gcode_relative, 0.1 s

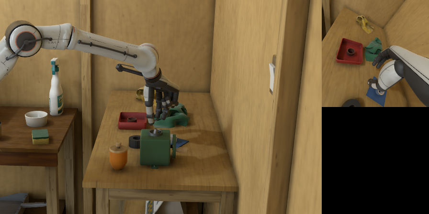R 759 255 75, 0 1 -100, 61 79 0, 56, tips 21 28 176, 34 105 178, 9 105 178, -14 57 94, -31 56 84. Camera 398 -1623 726, 19 93 -30, 98 -19 3

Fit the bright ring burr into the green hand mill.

G91 G1 X9.9 Y-16.4 Z-3.6 A0.0 B0.0 C0.0 S55.9
